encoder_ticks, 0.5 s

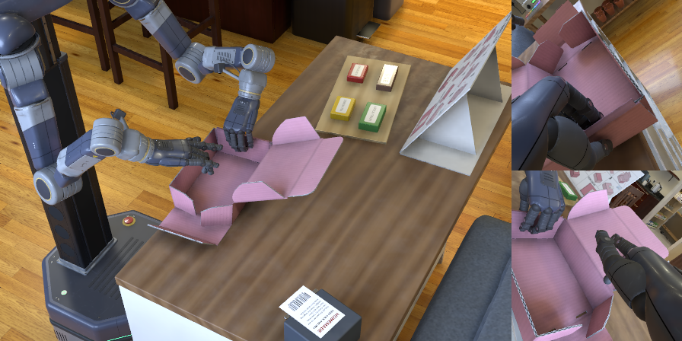R joints 31 27 -21 110 50 -94 -29, 478 -151 138, 13 21 -97, 70 67 24, 0, tips 56 103 74, 27 144 96, 3 90 124, -12 103 122, -34 123 84. L joints 19 37 -32 83 55 -99 -61, 479 81 45, 0 1 -100, -4 100 1, 7, tips 16 -27 123, 21 -49 125, 3 -49 124, -12 -50 119, -26 -47 108. Torso joints 605. Base. Camera 1286 -1171 1320, -38 63 -68, 87 48 -4
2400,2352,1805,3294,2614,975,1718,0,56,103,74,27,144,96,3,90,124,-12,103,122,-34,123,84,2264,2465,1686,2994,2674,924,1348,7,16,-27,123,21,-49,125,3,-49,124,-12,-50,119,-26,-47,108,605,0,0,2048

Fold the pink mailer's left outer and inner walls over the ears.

2114,2445,1645,3352,2205,879,2271,1,57,103,75,27,145,95,3,90,124,-12,103,122,-35,124,84,2237,2545,1698,2857,2710,937,1265,0,19,-58,111,18,-23,109,5,-40,118,-12,-49,119,-25,-46,108,606,0,0,2048
